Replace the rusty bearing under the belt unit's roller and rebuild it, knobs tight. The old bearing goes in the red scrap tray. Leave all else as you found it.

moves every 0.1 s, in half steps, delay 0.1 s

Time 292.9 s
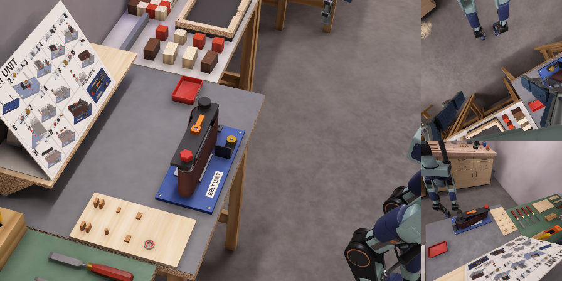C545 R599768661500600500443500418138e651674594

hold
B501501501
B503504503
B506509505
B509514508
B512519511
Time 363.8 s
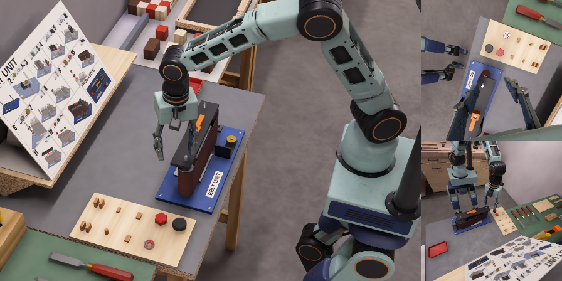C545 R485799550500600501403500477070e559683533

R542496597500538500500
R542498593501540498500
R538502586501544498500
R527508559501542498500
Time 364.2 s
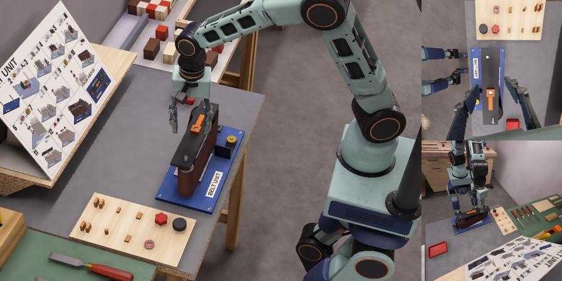C545 R495799571500600500400500509070e562681539

R515510532502538501500
R506508513502524501500
hold
hold
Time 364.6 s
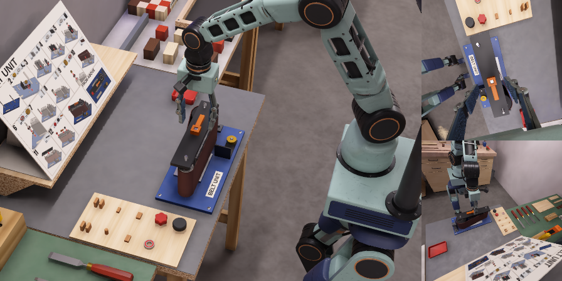C545 R498800578500600500405500531070e562681541

hold
R498520499
R498540499
R498544499
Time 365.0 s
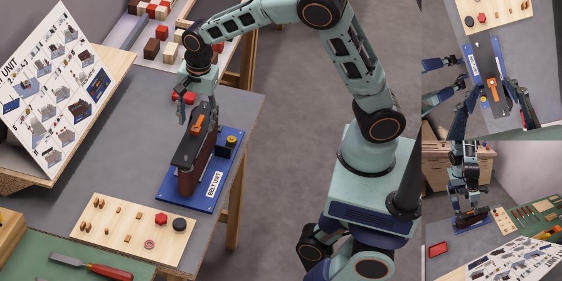C545 R498803577500600501405500530070e561682541

R500534500
R500518500500500500500
hold
hold
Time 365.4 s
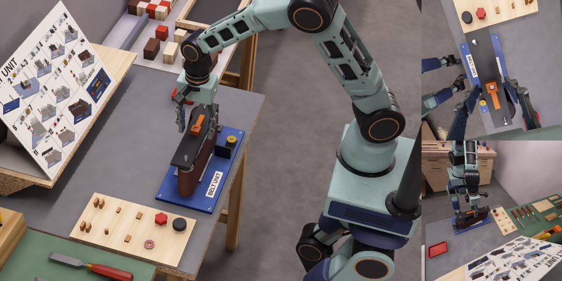C545 R497809577500600500405500530070e557684541

R500498500500500500470
hold
R500500500
hold
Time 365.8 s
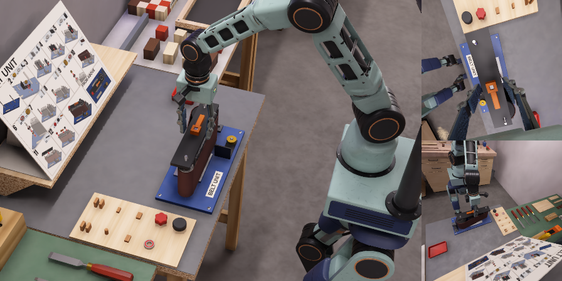C545 R497809577501600500405500530055e557684541

hold
hold
hold
hold
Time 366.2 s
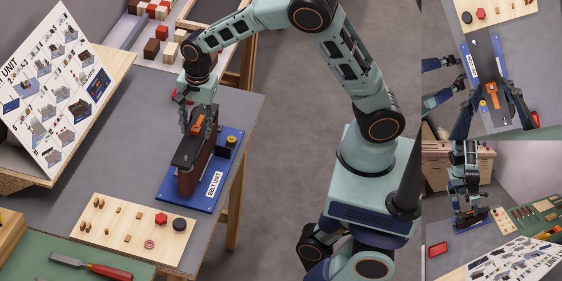C545 R497809577500600500405500530053e557684541

R500484500
R500464500
R495446503
R484440505
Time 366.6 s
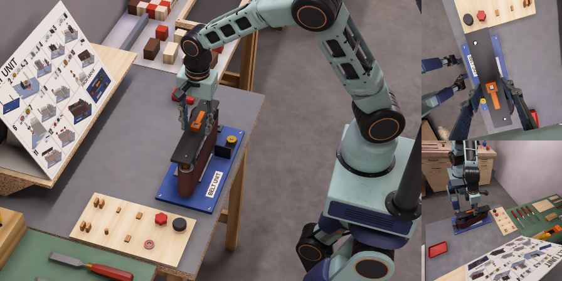C545 R497804577500600501405500530053e559683541

R460466513
R439500520
R425534524
R421550525
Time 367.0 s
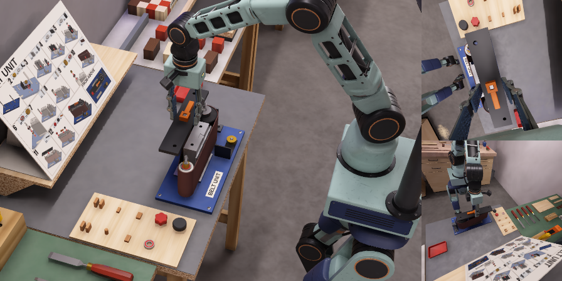C545 R488800581501600500405501530053e556685542

R420560527
R418562526
R419564529
R421566529
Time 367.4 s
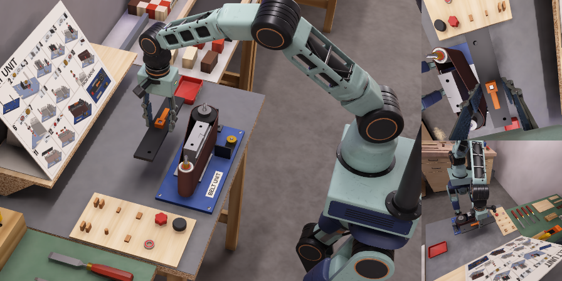C545 R470812586502600500405502530053e539700546

R426570527
R431574524
R441578519
R456578513
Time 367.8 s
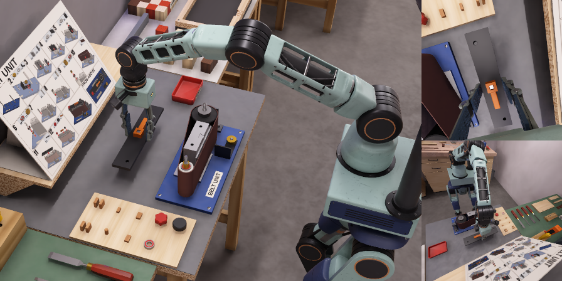C545 R455828591502600500405502530053e526720553

R474562509
R489540503
R497518501
R500506500
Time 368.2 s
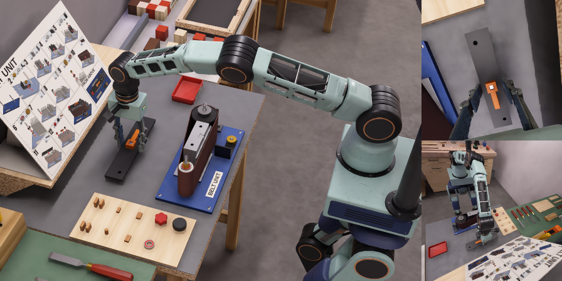C545 R450840592501600500405501530053e521733556

hold
hold
R500504500
R500512500
R500514500
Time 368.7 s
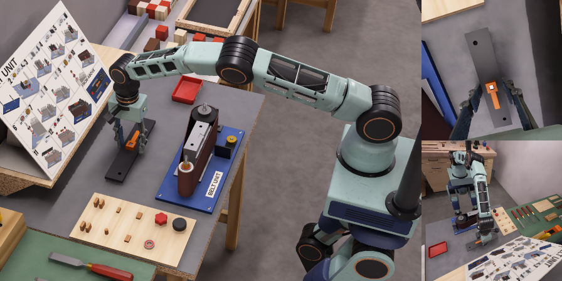C545 R450841592501600500405500530053e521734556

R500512500500500500517
R500506500
hold
hold
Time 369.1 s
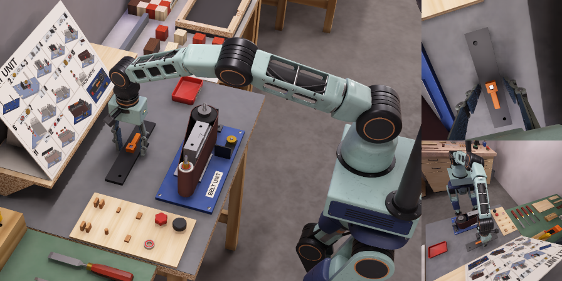C545 R450843593501600500405500530070e521735557

hold
hold
R503478499
R503452499500500500514
R505424497500498500500
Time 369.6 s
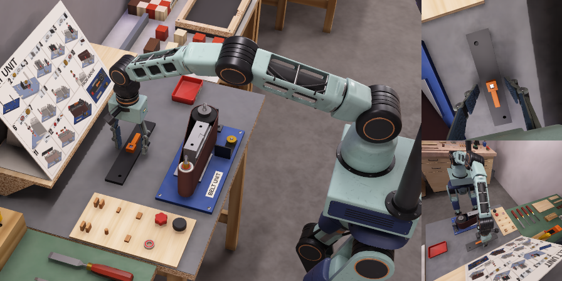C545 R450840592501600500405500530070e521734556

R509408497
R523400495500496500500e528428477
R540406492
R559422485501496498500
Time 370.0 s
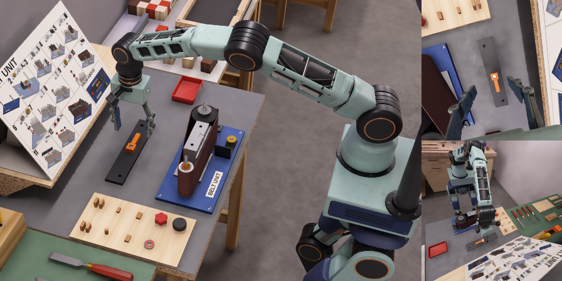C545 R454821592500600501404500528084e526721553

R574438479501496498500
R588454475499496497500
R596468474499496497500
R600480475
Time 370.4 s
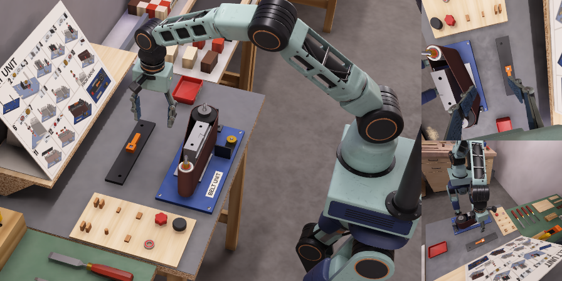C545 R471808587500600501403499526084e538702547

R601486473501498498500
R596494474499498497500
R590504476499496497500
R562516484
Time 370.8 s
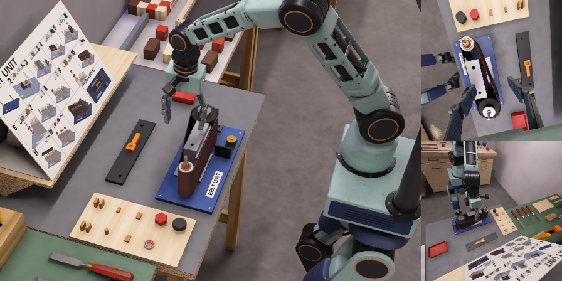C545 R492806582499600501403499524084e552687543

R535522490501498498500
R513516498
hold
hold
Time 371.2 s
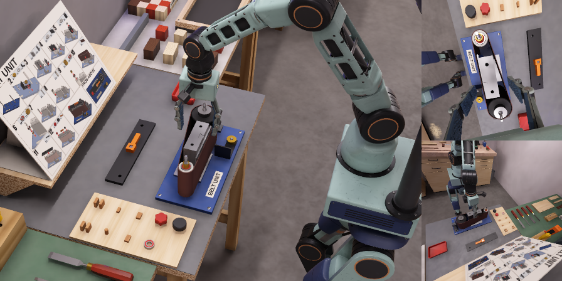C545 R498809580500600501403500522084e557684543

hold
R498516499
R496530499
R498540499
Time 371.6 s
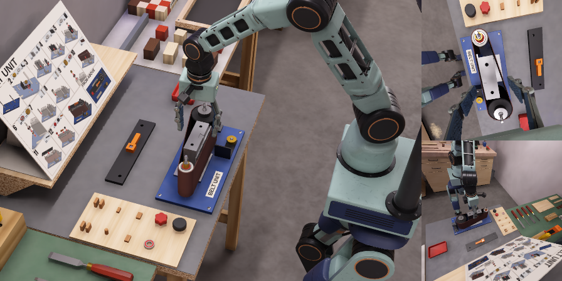C545 R498811580500600501403500522084e556685543

R502542501
R500536500
R498526499
R497512501
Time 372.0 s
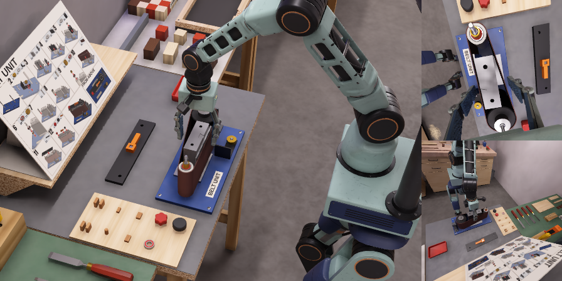C545 R498820580500600501403500522084e551688544

hold
R500500500
R500500500500500500468
hold
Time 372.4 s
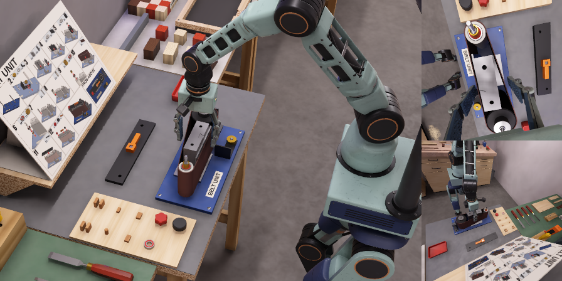C545 R498821581500600501403500522084e550689544

R500500500
hold
hold
hold
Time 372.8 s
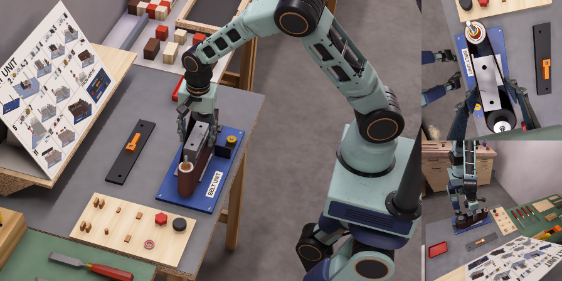C545 R498820581500600501403500522067e550689544

hold
hold
R500482500
R500458500
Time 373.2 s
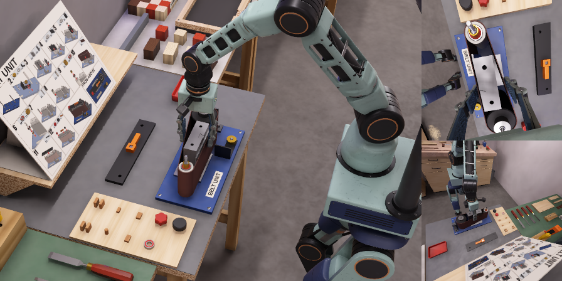C545 R498820581500600501403500522066e550689544

R498430499
R499414497
R500404500
R501402503
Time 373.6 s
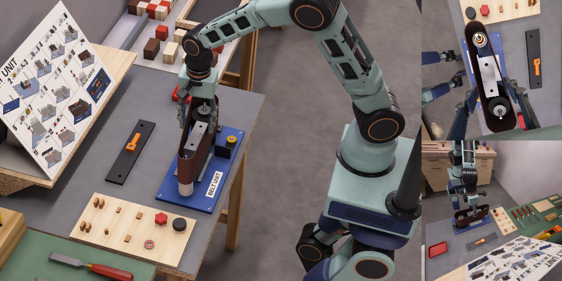C545 R498805580500600501403500523066e558684542

R499408502
R495414503
R486434504
R472454508
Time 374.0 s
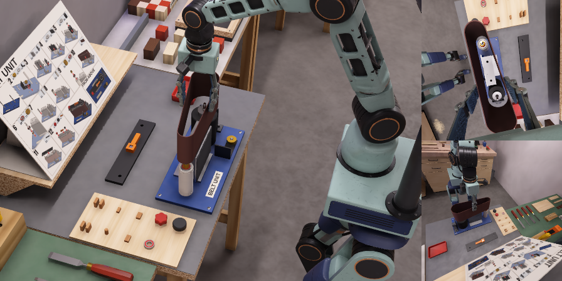C545 R497785581500600501403500522066e567678542

R444474518
R416486526
R409510528
R418536526
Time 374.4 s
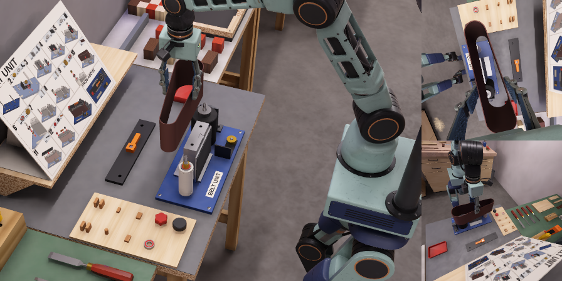C545 R484780585501600500403501522066e560683543

R443566520
R464592514
R483606507
R492608504
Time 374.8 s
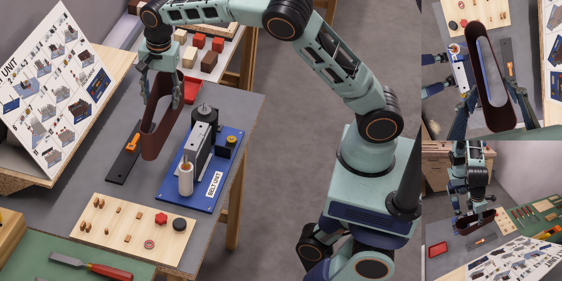C545 R473796588501600500403501522066e545694547

R497606501
R497598501
R499574502
R502548501
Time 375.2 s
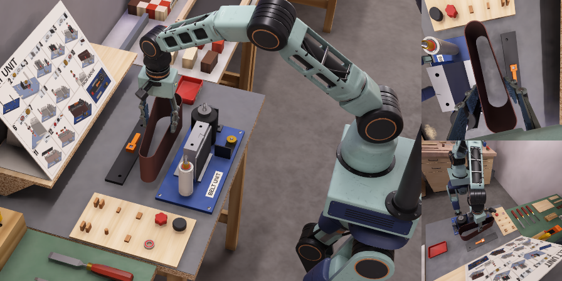C545 R472817589501600500403501522066e537702549

R503522499
hold
R501500498
R500500500
R500502500
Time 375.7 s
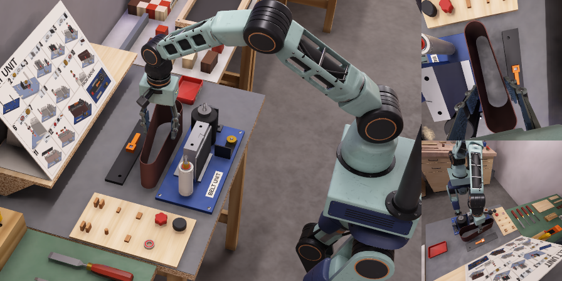C545 R472822589500600501403500522066e535705549

R500508500
R500514500
R500516500
R500514500500498500517
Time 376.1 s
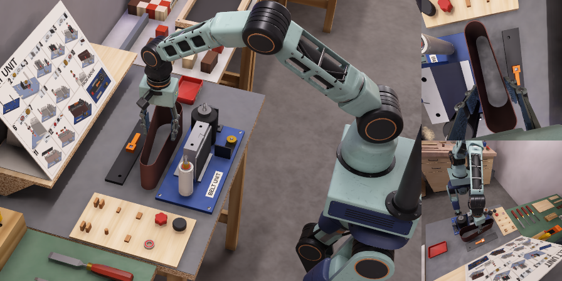C545 R472824589500600501403500522066e535705549

R500508500
R500502500500500500500
hold
hold
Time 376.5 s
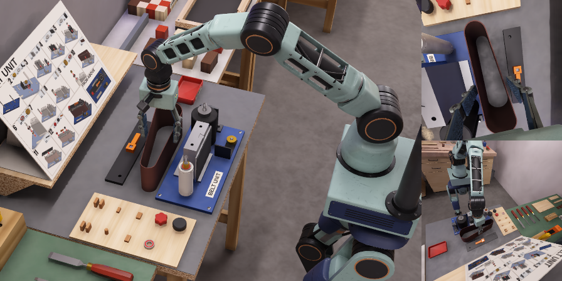C545 R472826589500600501402500522084e534706550

hold
R500478500
R501456498
R506432489500502500500e523466480
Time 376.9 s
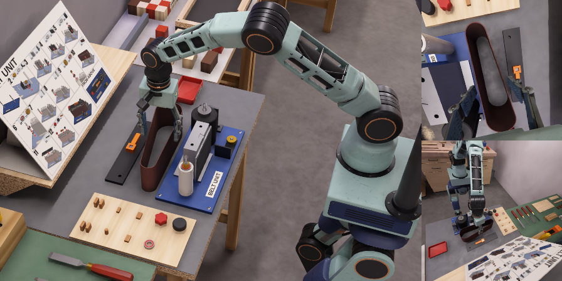C545 R472823589500600501402500522084e534706549

R514422477500504500472e532458472
R523426455500504500500
R533438435501504498500
R539452418499504497500
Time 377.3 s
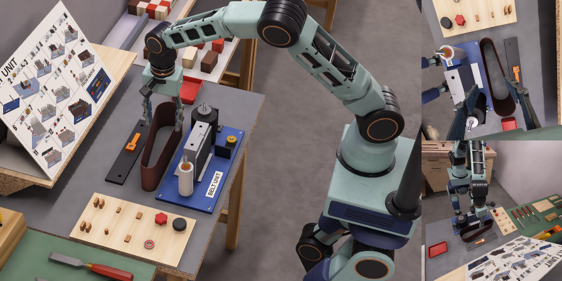C545 R476807582500600501403500524064e542696544

R541464412
R541476410501504498500
R541486412501504498500
R538506420498504499500
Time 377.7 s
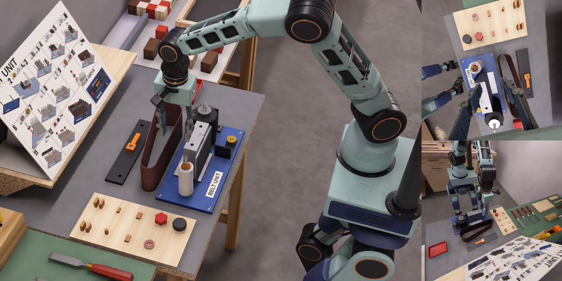C545 R485800563500600501404500527056e554686535

R533524435498504499500
R520534458
R507534479501502498500
R501522496
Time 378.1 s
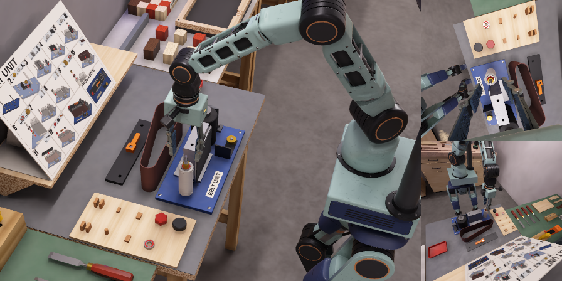C545 R491805551500600501404500529056e560683530

hold
hold
hold
R501518498
